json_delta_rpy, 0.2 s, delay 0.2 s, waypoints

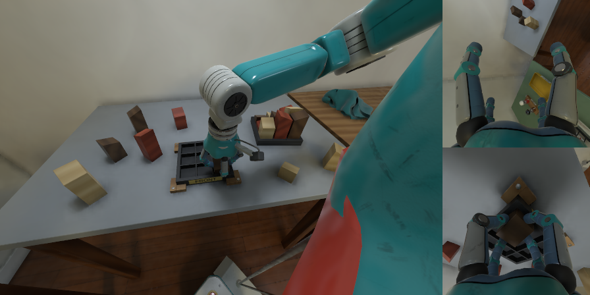R 323 -253 40, 13 -9 -99, 59 81 1, 35, tips 0 -25 122, 25 0 122, 0 24 122, -25 0 122. L 264 404 393, 65 -55 -52, -75 -55 -36, 126, tips 0 73 123, 73 0 123, 0 -73 123, -73 0 123. Base. Head -46 43. Camera 133 -59 352, 51 -53 -68, -72 -70 0

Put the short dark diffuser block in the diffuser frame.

{"right": {"position": {"x": 0.1, "y": 0.2, "z": -4.2}, "rotation": {"roll": -0.1, "pitch": -0.5, "yaw": -0.3}, "grip": 0.16, "thumb": {"thumb_x": 0.0, "thumb_y": 25.7, "thumb_z": -14.3}, "index": {"index_x": -37.2, "index_y": -2.0, "index_z": -26.0}, "middle": {"middle_x": 2.0, "middle_y": -35.0, "middle_z": -22.0}, "ring": {"ring_x": 34.9, "ring_y": -2.0, "ring_z": -21.5}}, "left": {"position": {"x": 0.7, "y": 0.1, "z": -0.5}, "rotation": {"roll": 0.1, "pitch": 0.0, "yaw": 0.5}}, "head": {"pan": 0.5, "tilt": 0.3}}
